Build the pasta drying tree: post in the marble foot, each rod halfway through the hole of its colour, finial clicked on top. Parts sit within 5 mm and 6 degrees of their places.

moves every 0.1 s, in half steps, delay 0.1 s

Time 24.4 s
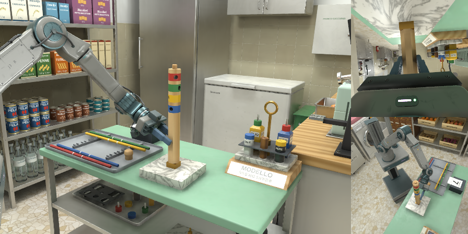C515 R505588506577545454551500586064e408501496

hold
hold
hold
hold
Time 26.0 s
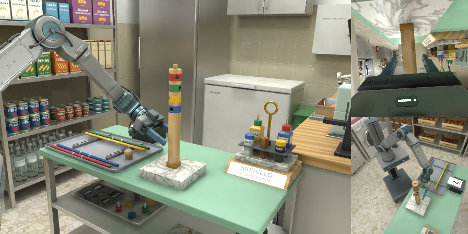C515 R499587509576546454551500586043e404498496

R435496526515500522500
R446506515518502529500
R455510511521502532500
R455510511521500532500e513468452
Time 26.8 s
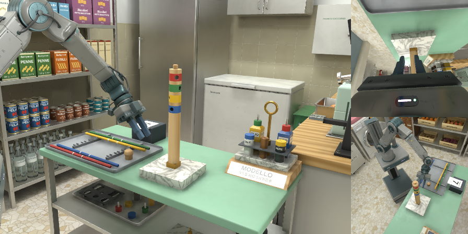C515 R477589517550582471553498585026e404485480

R454510513521500532500
R454510513521500532500
R454510513521500532500
R454510513521500532500
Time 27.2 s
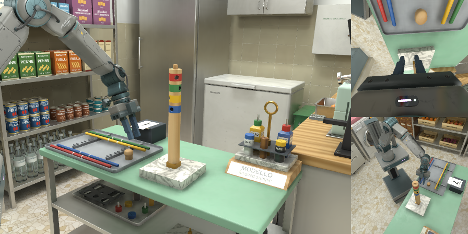C515 R467591519529594484553498585026e407482472

R455510516521502532500
R455510516521502532500
R455510516521500532500
R453508515521500532500
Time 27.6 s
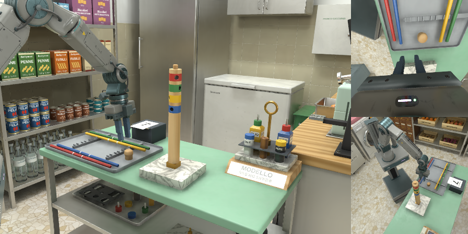C515 R458593522509600497554498584026e410482467

R454508518521500532500
R454510518521500532500
R456510517521500532500
R456510517521502532500e545524465
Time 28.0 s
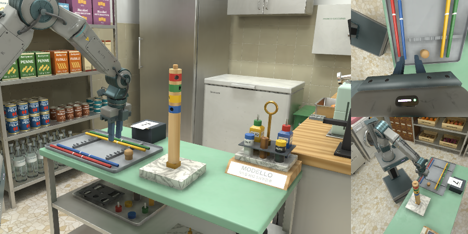C515 R448595526486598512555498583026e416484460

R456510517521502532500e547530465
R458510518521500532500e546534466
R458508518521500532500e547538469
R457508520521500532500e549542470
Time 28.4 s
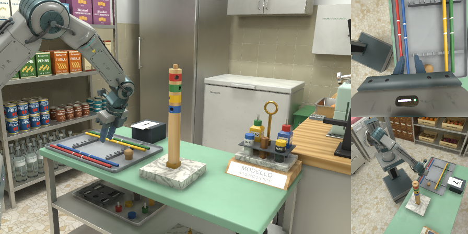C515 R438597530462588528556498583026e428492452

R458510518521500532500e551546471
R461510517519500531500e549552470
R463506516518502529500e543550472
R469504515517502523500
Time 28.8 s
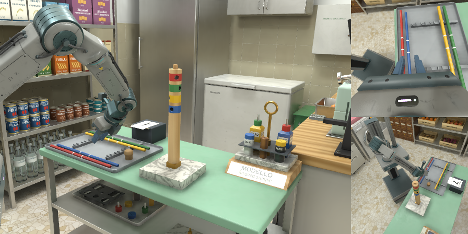C515 R429599534443572540557500582026e438502446

R476504510513500518500
R484504507508500514500
R493502505505500507500
R497500501
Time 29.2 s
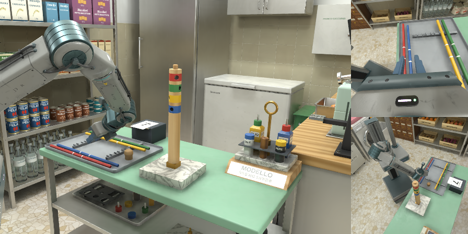C515 R425600536436562545557500582026e442507444

hold
hold
R497512501494500503474
R493526501490500506500
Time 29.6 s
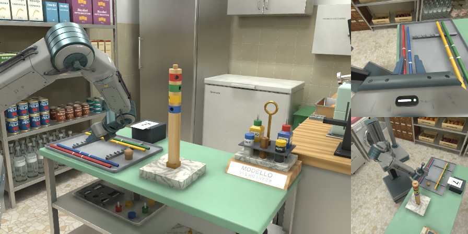C515 R424600536435561545557501582015e442508444

R492536502486498508500
R490538501483498509500
R492536502486500508500
R493532501490500506500
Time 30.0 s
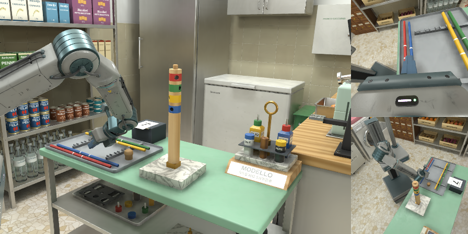C515 R422608537430561538556513582000e444513451

R497526501494500503500
R500522500
R500520500
R500516500500500500500
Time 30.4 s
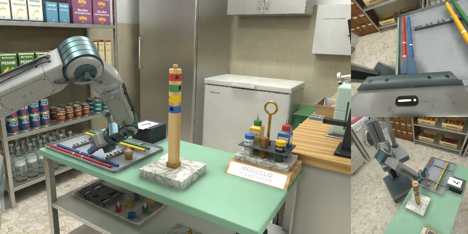C515 R422613537429561536556517581000e445516453

R500510500
hold
hold
hold
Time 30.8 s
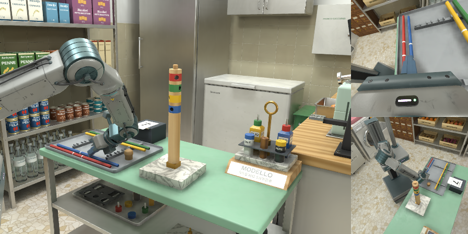C515 R422613537429560536556517581000e446517453

R500510500
R505508507
R510506515
R513506521
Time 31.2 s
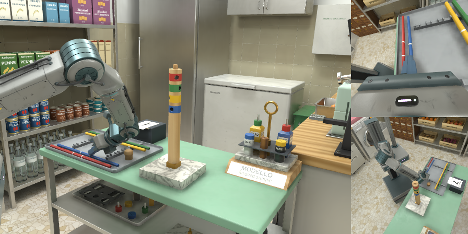C515 R423613538429560536556517581000e446518454

R513504518
R508504511
hold
R500496500
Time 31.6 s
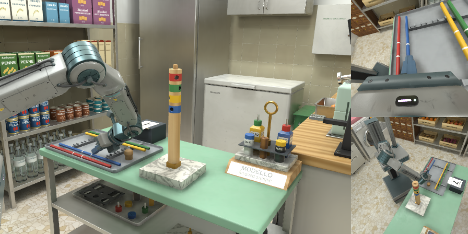C515 R425614541429560536556517581000e446519457

R498488499500500500524
R498482499
R501482498501500498500
R502486497505500496500
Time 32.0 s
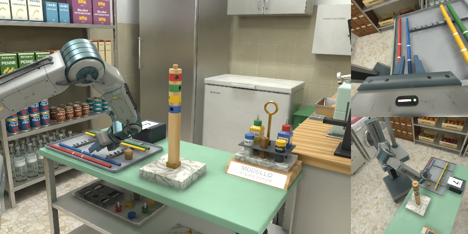C515 R424611541429561536556517581024e445517456

R502492492510500494500
R503494490514500492500e508500465
R504496489517500491500e508500461
R503498490516500493500
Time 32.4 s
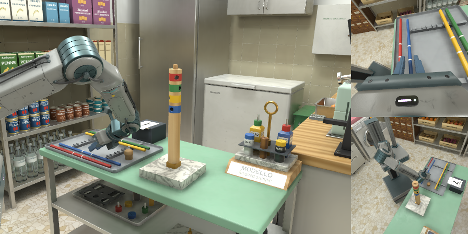C515 R425609539433561542556506582024e446516450

R504498493511500492500
R502498497
hold
hold
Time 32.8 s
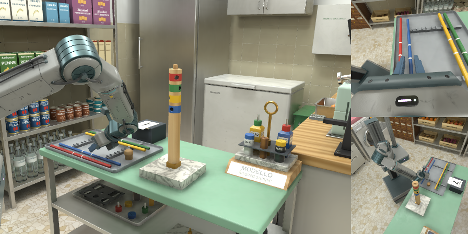C515 R425609538435561545557500582024e446515447

R500512500
R499522502
R501526503
R502526501
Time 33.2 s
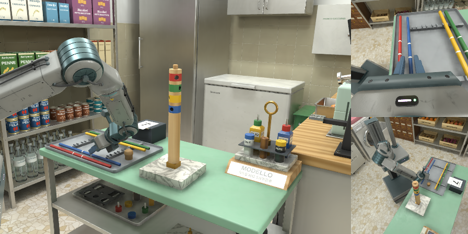C515 R425612538435561545556500583024e447516447

R500524500
R500522500
R500514500
hold
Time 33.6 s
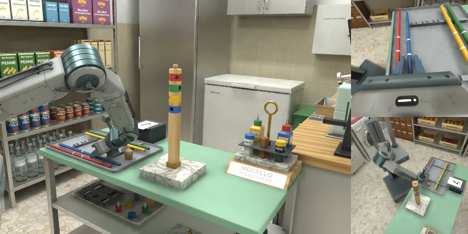C515 R426616538434561545556500583024e448520449

hold
R498488499
R498468499
R498446499
R500440500
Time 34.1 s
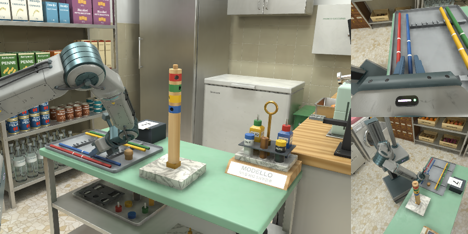C515 R425612538435561545557500582024e446516448

R500448500
R500462500
R500480500
hold
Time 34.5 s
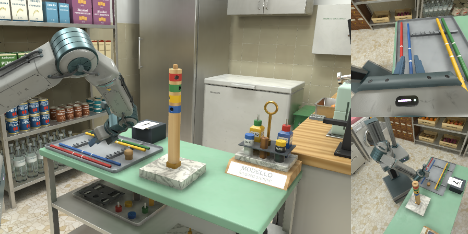C515 R426602538435561545557500582024e443510446

hold
hold
R500518500502500501503
R500538500e518532501
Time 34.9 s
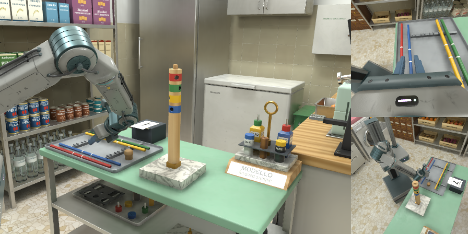C515 R425603538435561545557500582025e444511446

R503546499e520536502
R503542499e516532504
R500536500e510526506
R499532502e508520507
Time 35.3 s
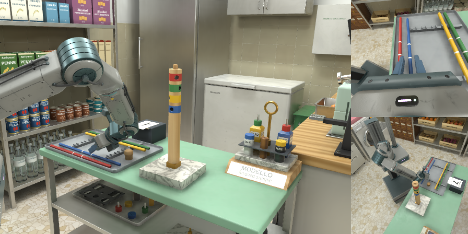C515 R426612538434560545556500583027e447518447

R500526500e508518507
R500524500e507516504
R500516500e505512503
Re502504501
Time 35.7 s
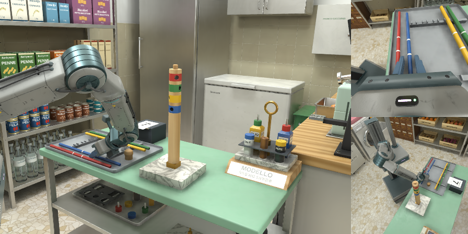C515 R426616538434560545557500582027e448521448

hold
hold
R500502500
R500500500499500497482
hold
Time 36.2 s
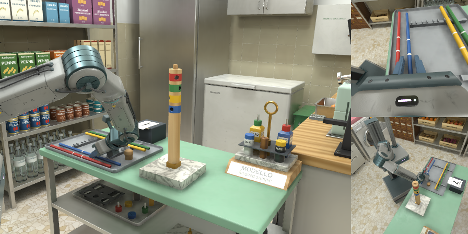C515 R426616538434560545557500582011e448521448

hold
hold
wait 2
R498476499500500500497
R500452496500502500500
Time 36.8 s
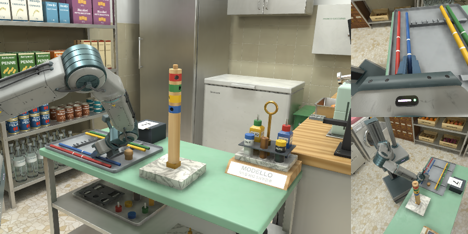C515 R426615538435561545557499582011e448519448

R509434480500510500500
R521428462500518500500
R534434439500526500500
R540444424500534500500e462444403
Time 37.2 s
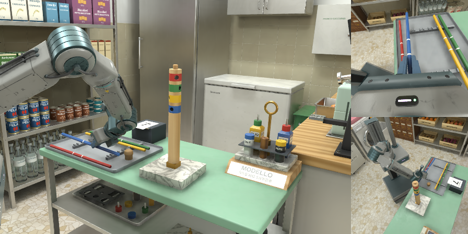C515 R430601531441561553566499575011e442506437

R544452417499538502500e458448399
R544454417499538502500e451450406
R543456423500538500500
R538460427500538500500
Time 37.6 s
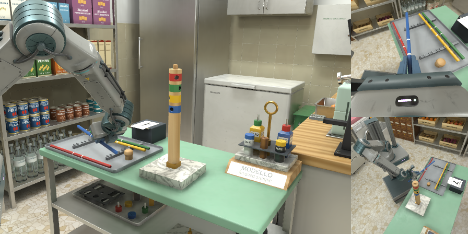C515 R438592515456561565583500556011e435498421

R537462429500536500500
R537462429500536500500
R537462429500538500500
R536462426500538500500
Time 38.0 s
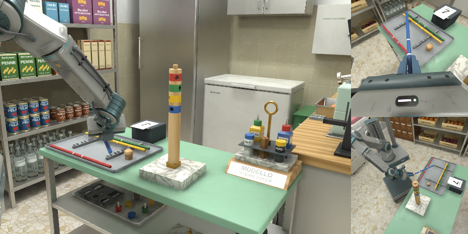C515 R446583500476561575595500531011e421488407

R536462426500538500500e427468462
R537462425502538501500
R537462425502538501500
R537464425500538500500
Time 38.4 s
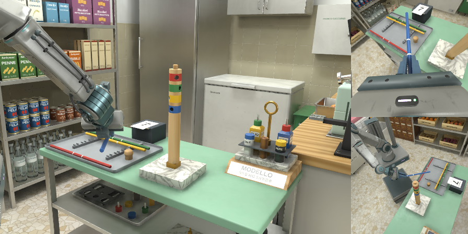C515 R455574482501561579600500500011e401479399

R537462425500538500500
R538462423500538500500
R537462422500538500500
R537464425500538500500
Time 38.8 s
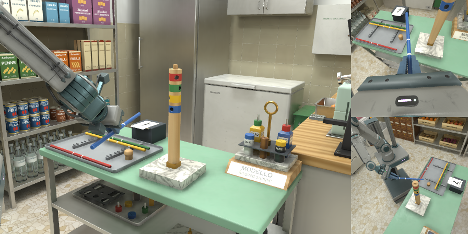C515 R462567468520561576597500475011e390473400

R534466430500534500500e454480525
R530470439500528500500e464486523
R522478453500522500500e475488520
R516484468500516500500e484492516
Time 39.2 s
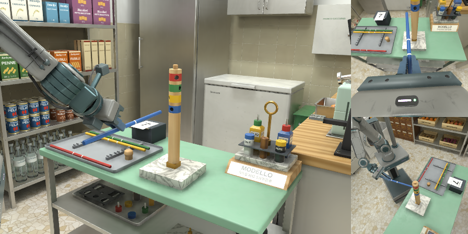C515 R470560453538562569588500452011e379468407

R510492483500510500500
hold
hold
hold
R507496513
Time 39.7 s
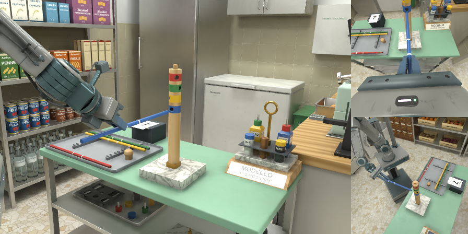C515 R471559450541562567585500448011e377468408

R512494523501504498500
R515496527
R511498522
R513498518
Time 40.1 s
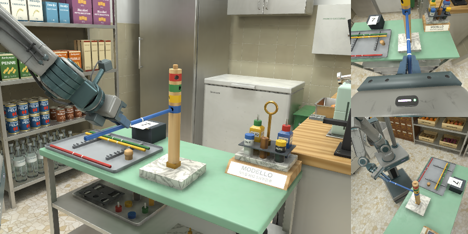C515 R473558454543561566584499446011e378468409

R513500518
R513500518
R509500517
R506500510
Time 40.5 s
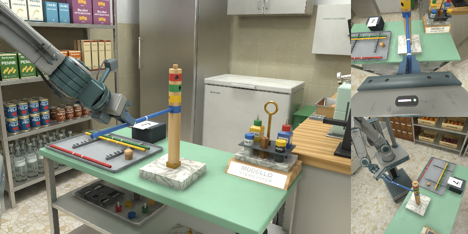C515 R476558459543561566584499446011e382468408

hold
hold
R500498500
R501498503
R510498515
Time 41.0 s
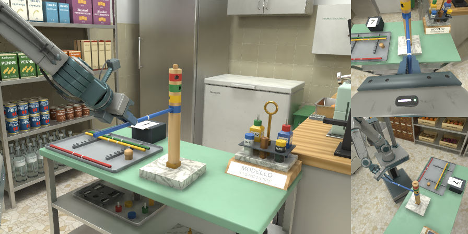C515 R476558459543561566584499446011e382469408

R520498530
R530500544
R533500555
R538498560
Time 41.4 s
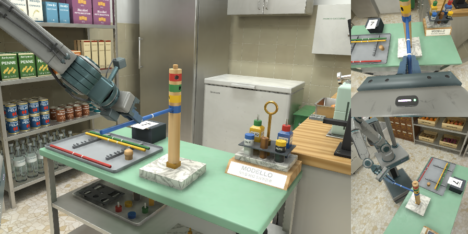C515 R481558467543561567584499446011e388470407

R538496560
R538496560503500499500
R539498561
R539498561
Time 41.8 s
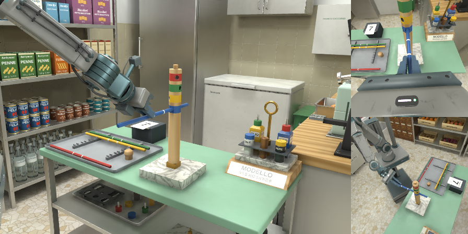C515 R489558479542561567585500447011e398474410

R538496560
R533496555
R533496548
R527496538
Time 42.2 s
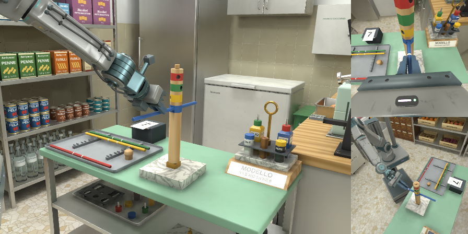C515 R496558490542561567585500447011e405475414

R518496529
R511494518
R505494507
hold
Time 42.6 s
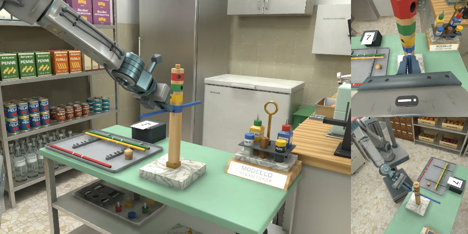C515 R500558497542562567585500447011e409477418

hold
R505494507
R508494511
R506494510
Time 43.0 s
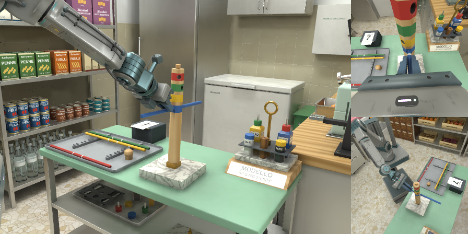C515 R500558498542561567584500446011e410477419

R503494504
R499494497
R498494495
hold
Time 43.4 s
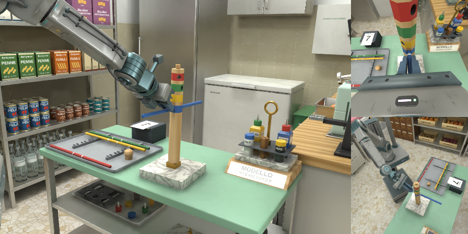C515 R501558498542561567585500447011e410477419

R497494496
hold
hold
R498494499500500500515
hold
